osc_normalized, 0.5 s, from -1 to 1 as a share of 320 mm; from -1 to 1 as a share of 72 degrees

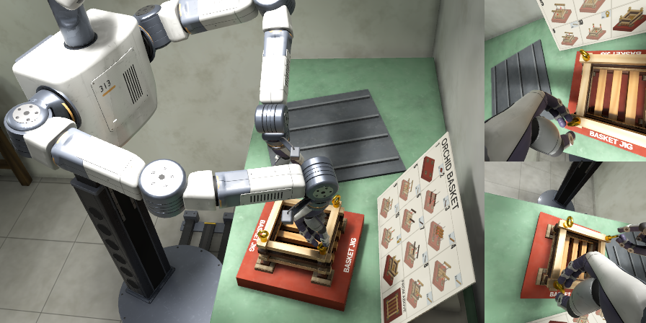R 665 -24 197, 47 -6 -88, -84 26 -47, 15, tips 14 32 124, 23 61 125, 6 63 125, -10 41 58, -22 41 53. L 488 109 196, -31 -36 -88, -47 -75 47, 14, tips 15 -32 124, 23 -62 125, 6 -60 124, -10 -42 56, -22 -41 51. Base. Camera 968 -680 1198, -43 57 -70, 86 49 -12

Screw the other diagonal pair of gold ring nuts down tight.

[0.022, -0.001, 0.018, 0.000, 0.001, 0.818, 0.65, 0.003, -0.003, 0.001, 0.000, 0.007, 0.000, 0.000, 0.000, 0.000, 0.000, 0.000, 0.010, 0.002, -0.007, 0.016, -0.011, -0.018, 0.017, -0.004, 0.004, 0.818, 0.65, 0.000, 0.002, 0.003, 0.000, -0.004, 0.003, 0.000, -0.006, 0.003, 0.000, 0.004, 0.019, -0.001, 0.005, 0.016, 0.000, 0.000, 0.000]
